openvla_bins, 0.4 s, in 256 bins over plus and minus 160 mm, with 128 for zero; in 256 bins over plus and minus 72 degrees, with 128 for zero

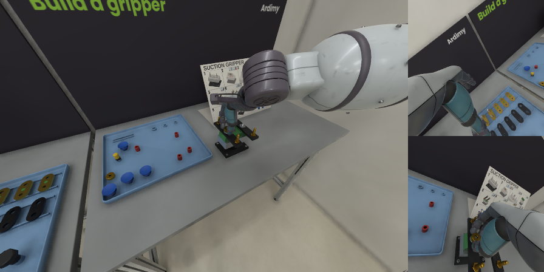R 89 -32 510, -1 71 70, -7 -70 71, 15, tips 15 40 152, 35 75 154, 8 77 154. L -618 -12 140, 0 75 67, 26 64 -72, 119, tips 21 14 152, 30 -130 154, 6 -130 154. Base. Head -15 42. Camera 441, 0 -75 -67

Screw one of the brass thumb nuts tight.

128 128 128 128 128 128 33 115 102 138 131 142 133 128 140 133 128 128 128 128 128 128 255 128 128 128 128 128 128 128 128 128 128 128 128 128 128
